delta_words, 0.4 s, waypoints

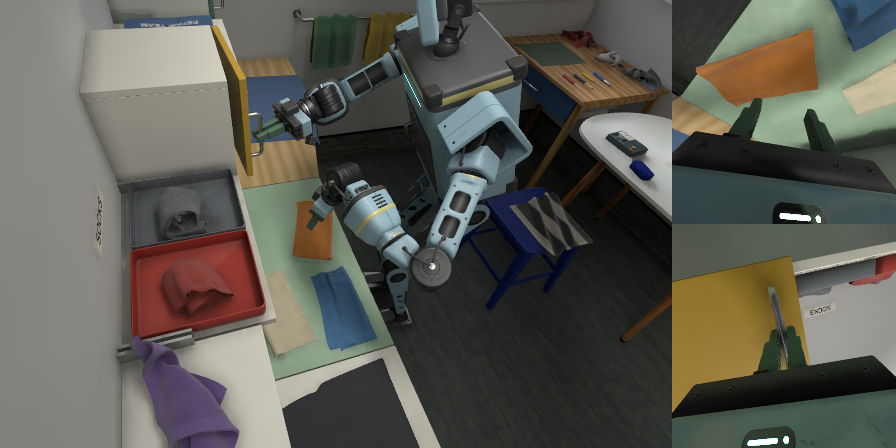R -131 623 823, -80 17 -58, 58 0 -81, 10. L 32 880 788, -27 95 17, -53 0 -85, 60. Base. Camera 1012, 7 75 66, 100 -10 0

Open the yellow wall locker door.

R right 68 away 84 ccw 27 close 10 L right 0 tipaway 0 B500500500
